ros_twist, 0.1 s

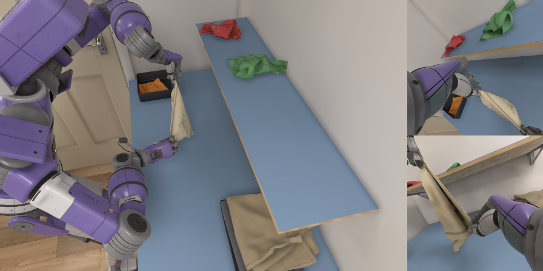R 421 56 897, 44 75 -50, 90 -33 30, 0, tips 17 38 125, 22 52 126, 4 48 126, -13 47 122. L 473 155 1108, 0 0 -100, -75 -67 0, 0, tips 15 -41 126, 23 -51 126, 4 -49 126, -13 -47 122. Base. Camera 416 -625 1700, 13 64 -76, 97 -23 -3

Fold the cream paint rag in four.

right_twist: {linear: {x: 0.000, y: 0.000, z: 0.000}, angular: {x: 0.00, y: 0.00, z: 0.00}}
right_gripper: {position: 0.000}
right_thumb: {thumb_x: 0.000, thumb_y: 0.000, thumb_z: 0.000}
right_index: {index_x: 0.000, index_y: 0.000, index_z: 0.000}
right_middle: {middle_x: 0.000, middle_y: 0.000, middle_z: 0.000}
right_ring: {ring_x: 0.000, ring_y: 0.000, ring_z: 0.000}
left_twist: {linear: {x: 0.000, y: 0.000, z: 0.000}, angular: {x: 0.00, y: 0.00, z: 0.00}}
left_gripper: {position: 0.000}
left_thumb: {thumb_x: 0.000, thumb_y: 0.000, thumb_z: 0.000}
left_index: {index_x: 0.000, index_y: 0.000, index_z: 0.000}
left_middle: {middle_x: 0.000, middle_y: 0.000, middle_z: 0.000}
left_ring: {ring_x: 0.000, ring_y: 0.000, ring_z: 0.000}
cmd_vel: {linear: {x: 0.000, y: 0.000}, angular: {z: 0.00}}
